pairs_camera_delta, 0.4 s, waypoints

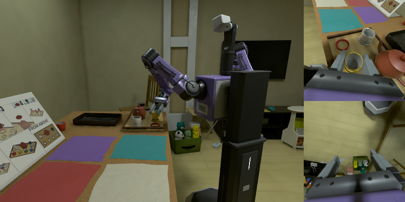R 759 -212 1595, 1 98 22, -94 9 -34, 94. L 19 77 1157, -45 73 -52, -83 -12 55, 51. Base. Camera 410, -1 -98 -22

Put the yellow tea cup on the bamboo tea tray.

R: position x=+1 y=+1 z=+0 | L: position x=+0 y=+16 z=+4 rotation rx=+0.0 ry=+0.0 rz=+0.3 grip=-5 | base forward=-1 left=+0 turn_left=+0.0
